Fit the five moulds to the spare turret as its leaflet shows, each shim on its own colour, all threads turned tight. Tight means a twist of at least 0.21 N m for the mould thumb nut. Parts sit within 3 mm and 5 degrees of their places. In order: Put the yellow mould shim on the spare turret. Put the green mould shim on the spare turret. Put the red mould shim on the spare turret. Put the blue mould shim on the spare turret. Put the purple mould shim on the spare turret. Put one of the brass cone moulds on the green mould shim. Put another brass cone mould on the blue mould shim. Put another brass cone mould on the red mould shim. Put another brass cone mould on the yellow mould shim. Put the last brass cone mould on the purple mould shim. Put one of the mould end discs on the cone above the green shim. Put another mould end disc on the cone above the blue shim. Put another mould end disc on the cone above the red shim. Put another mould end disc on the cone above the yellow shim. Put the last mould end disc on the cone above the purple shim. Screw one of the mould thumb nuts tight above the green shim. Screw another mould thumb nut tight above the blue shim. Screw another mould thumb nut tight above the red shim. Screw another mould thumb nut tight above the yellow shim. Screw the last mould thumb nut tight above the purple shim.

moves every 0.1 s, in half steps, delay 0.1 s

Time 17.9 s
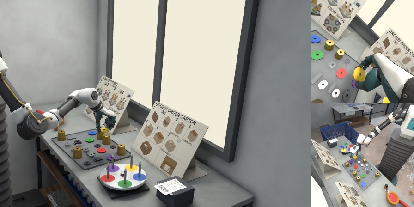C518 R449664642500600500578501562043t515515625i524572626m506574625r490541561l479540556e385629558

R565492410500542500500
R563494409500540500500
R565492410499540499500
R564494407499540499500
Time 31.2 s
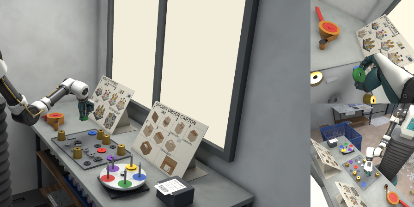C518 R410667692500600500518500598043t515514624i524572625m506572625r490541561l478540555e358639607

R536474430500542500500
R537486426499540499500
R537490426499540499500
R537492426500542500500
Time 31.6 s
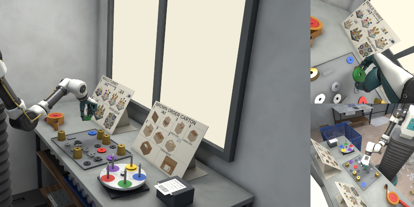C518 R417664680500600500542500591043t514514625i524572625m506572625r490541561l478540555e359641599

R537494426500542500500
R537494426500542500500
R537496426500540500500
R537496426499542499500
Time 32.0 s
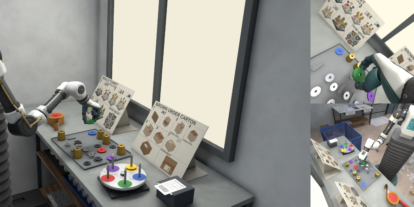C518 R425663664500600501568500573043t514514625i524572625m506572625r490541561l478540555e364643584

R537498426497542500500
R537498426499542501500
R537498426500542500500
R538498424500542500500
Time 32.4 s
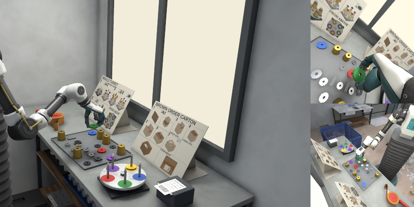C518 R433663649499600500586500551043t514514625i524572625m506572625r490541561l478540555e369642572

R537496426499540499500
R537498426499540499500
R536498424500542500500
R537498423500542500500
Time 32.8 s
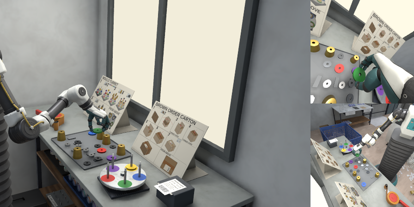C518 R440663637500600500596500528043t514514625i524572625m506572625r490541561l478540555e373638564

R538496424500542500500
R538498424499542499500t501506500i500497500
R538498424500542500500
R537498423500542500500
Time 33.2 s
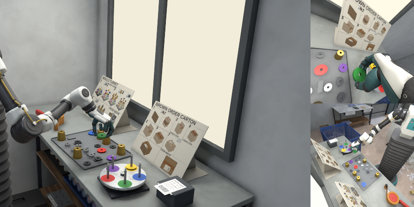C518 R449663620500600500600500496043t515514625i524572626m506572625r490541561l478540555e382629550

R537496423500542500500
R537496423499542499500
R537496423499542499500
R537494423500542500500
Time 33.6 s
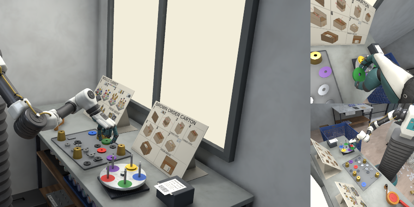C518 R457663606500600500595500468043t515514625i524572626m506572625r490541561l478540555e389619542

R535494422500542500500
R537494417500542500500
R535494419500542500500
R537492420499542499500
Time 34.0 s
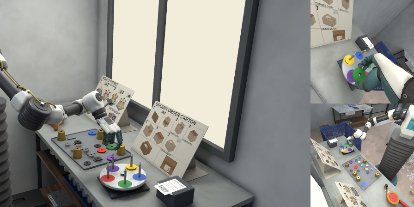C518 R463663593499600500584501446043t515514625i524572626m506572625r490541561l478540555e395609537

R535494422499542499500
R534494420500540500500
R533494419500540500500
R533492419500542500500
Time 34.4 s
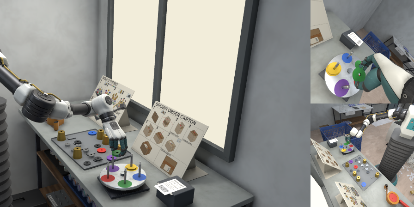C518 R472663577499600500563501422043t515514625i524572626m506572625r490541561l478540555e400598536

R531494420500542500500
R533492422499540499500
R529494426499538499500
R516494450499524499500
